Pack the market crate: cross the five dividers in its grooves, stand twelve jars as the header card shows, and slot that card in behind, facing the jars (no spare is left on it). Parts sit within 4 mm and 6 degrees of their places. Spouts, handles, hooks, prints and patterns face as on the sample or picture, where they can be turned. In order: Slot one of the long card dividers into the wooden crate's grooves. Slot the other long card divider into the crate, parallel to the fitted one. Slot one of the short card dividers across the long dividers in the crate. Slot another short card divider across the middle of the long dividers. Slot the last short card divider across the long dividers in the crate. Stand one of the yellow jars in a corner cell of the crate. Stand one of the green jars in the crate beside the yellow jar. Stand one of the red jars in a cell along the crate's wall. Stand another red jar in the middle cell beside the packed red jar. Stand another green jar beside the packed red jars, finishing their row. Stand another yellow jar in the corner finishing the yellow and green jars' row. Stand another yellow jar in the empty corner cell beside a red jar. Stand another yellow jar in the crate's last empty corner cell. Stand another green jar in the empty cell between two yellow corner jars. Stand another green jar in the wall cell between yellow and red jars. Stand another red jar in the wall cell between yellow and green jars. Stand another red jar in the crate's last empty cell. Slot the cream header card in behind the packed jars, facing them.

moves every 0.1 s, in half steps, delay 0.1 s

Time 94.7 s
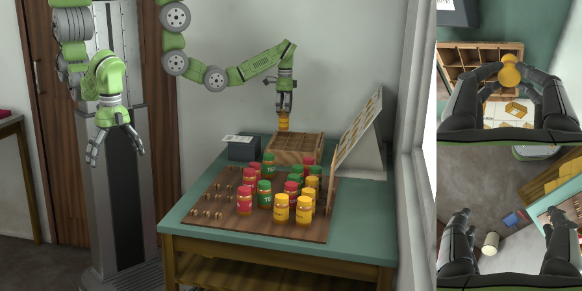C519 R429622572500600500580500560126t518426647i518574647m482574647r482426647e395585636 L570637737500600500527500596019t519517645i518483645m482483645r482518645e498599724

L498546499
L498562499
L497562501
L497548501
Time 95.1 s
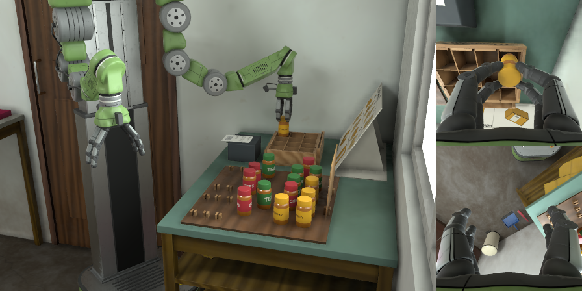C519 R429622572500600500580500561126t518426647i518574647m482574647r482426647e395585636 L570646736499600500527500596019t519517645i518483645m482483645r482518645e497603723

L497532501
L497518501
L497510501
L497506501t500493498i500512496m500510497r500489496
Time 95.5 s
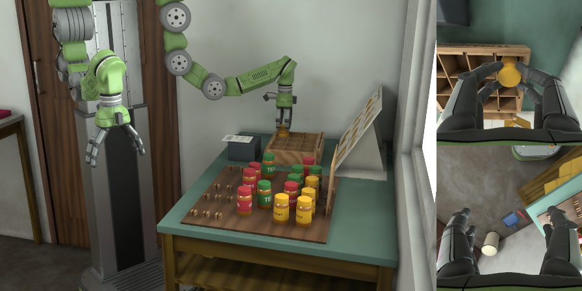C519 R429622572500600500580500561126t518426647i518574647m482574647r482426647e395585636 L570654737500600500527500596019t519517645i518483645m482483645r482518645e496607723

L497500501t500498499i500504499m500504499r500496499
L497498501t500501500i500499500m500499500r500501500
Lt500501500i500499500m500499500r500501500
Lt500502500i500498500m500498500r500501500
Lt500502500i500498500m500498500r500502500
Lt500506500i500493500m500493500r500506500
